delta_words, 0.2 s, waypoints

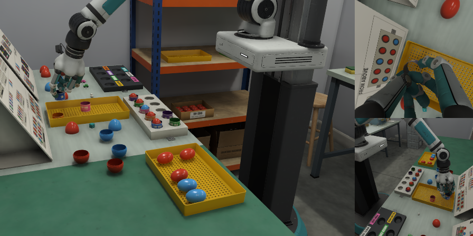R -381 444 1230, -36 93 8, 91 37 -20, 20, tips 0 29 98, 23 -5 147, 5 -12 114, -6 -11 115, -23 -7 147. Camera 527, 2 39 92, 100 -5 0

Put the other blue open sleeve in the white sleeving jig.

R right 88 up 26 away 1 tipaway 1 cw 3 tipleft 1 open 2t500499502i485502493m487499487r513498488l516501492
